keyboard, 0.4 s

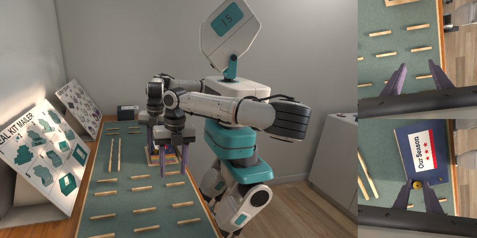R -86 432 786, 0 100 0, 99 0 -12, 31. L -6 414 603, -1 100 0, 97 1 23, 60. Base. Camera 505, 1 35 94, 100 -3 0

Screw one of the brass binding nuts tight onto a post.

R> q51
